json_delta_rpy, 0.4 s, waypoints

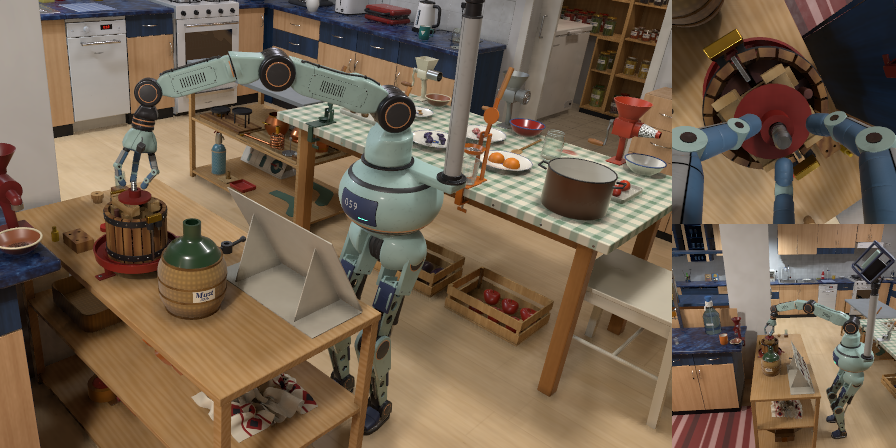R 664 -342 269, 26 3 -97, 49 -87 10, 46, tips 0 -31 146, 27 15 147, -27 15 147. Base. Camera 1509 1211 1021, -66 -61 -44, -70 71 8

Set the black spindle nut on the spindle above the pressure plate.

{"arm": {"position": {"x": -3.5, "y": 0.3, "z": 23.0}, "rotation": {"roll": -0.7, "pitch": 0.6, "yaw": 2.7}, "grip": 0.34, "thumb": {"thumb_x": 0.0, "thumb_y": -2.0, "thumb_z": 0.0}, "index": {"index_x": 1.5, "index_y": 1.5, "index_z": 0.0}, "middle": {"middle_x": -1.5, "middle_y": 1.0, "middle_z": -1.0}}, "base": {"forward": 0.0, "left": -0.2, "turn_left": 0.0}}
